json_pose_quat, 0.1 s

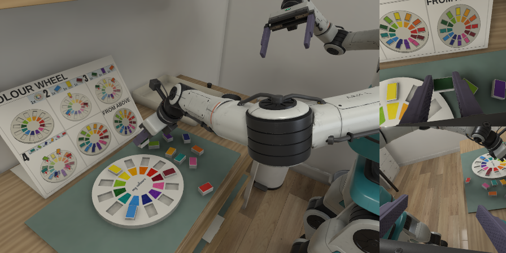R 400 -37 340, -27 81 -52, 90 3 -43, 128. L 664 362 81, 62 3 -79, 6 -100 1, 37. Base. Camera 193 780 576, 46 -67 -58, -81 -59 4
{"right": {"position": [0.400, -0.037, 0.340], "rotation": [0.458, -0.676, -0.550, -0.175], "gripper": 0.128}, "left": {"position": [0.664, 0.362, 0.081], "rotation": [0.007, -0.945, -0.027, -0.327], "gripper": 0.037}, "base": [0.000, 0.000, 0.000]}

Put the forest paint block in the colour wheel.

{"left": {"position": [0.652, 0.410, 0.080], "rotation": [-0.013, -0.944, 0.030, -0.327], "gripper": 0.027}}
